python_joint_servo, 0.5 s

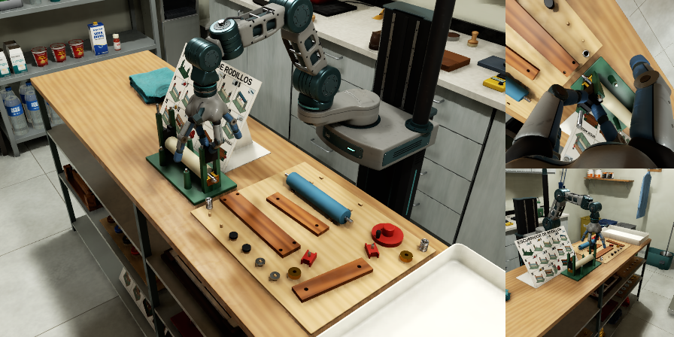R joints 14 -17 21 86 0 73 92, 630 -17 164, 0 0 -100, 2 -100 0, 14, tips 0 -16 156, 97 0 155, 0 17 156, -97 0 155. Torso joints 590. Base. Camera 1209 986 875, -48 -67 -56, -81 59 0
arm.servo_j([0.245, -0.302, 0.359, 1.508, 0.006, 1.276, 1.606])
arm.gripper.move(0.014)
arm.move_thumb(0.000, -0.016, 0.156)
arm.move_index(0.097, 0.000, 0.155)
arm.move_middle(0.000, 0.017, 0.156)
arm.move_ring(-0.097, 0.000, 0.155)
torso.move(0.590)
base.move(0.000, 0.000, 0.000)

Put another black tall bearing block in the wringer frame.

arm.servo_j([0.250, -0.309, 0.406, 1.614, 0.003, 1.121, 1.610])
arm.gripper.move(0.000)
arm.move_thumb(0.000, 0.000, 0.147)
arm.move_index(0.097, 0.000, 0.156)
arm.move_middle(0.000, -0.009, 0.140)
arm.move_ring(-0.097, 0.000, 0.156)
